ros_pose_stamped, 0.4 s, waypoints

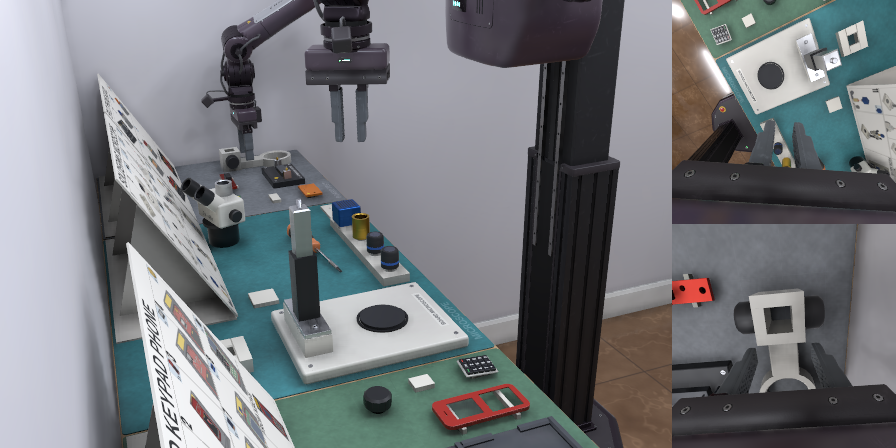R 458 -589 40, 0 0 -100, 0 -100 0, 62. L 466 266 311, -1 0 -100, 88 -47 0, 20. Base. Camera 793 1210 595, -28 -88 -39, -95 32 -4
right_pose: {position: {x: 0.4581, y: -0.5890, z: 0.0397}, orientation: {x: 1.000, y: 0.001, z: 0.000, w: 0.000}}
right_gripper: {position: 0.0621}
left_pose: {position: {x: 0.4655, y: 0.2663, z: 0.3111}, orientation: {x: -0.859, y: -0.513, z: 0.003, w: 0.001}}
left_gripper: {position: 0.0202}
base: {forward: 0.0000, left: 0.0000, turn_left: 0.000}

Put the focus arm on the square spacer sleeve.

right_pose: {position: {x: 0.4581, y: -0.5890, z: 0.0157}, orientation: {x: 1.000, y: 0.006, z: 0.001, w: 0.001}}
left_pose: {position: {x: 0.4654, y: 0.2663, z: 0.3112}, orientation: {x: -0.859, y: -0.513, z: 0.003, w: 0.000}}
base: {forward: 0.0001, left: -0.0002, turn_left: 0.000}
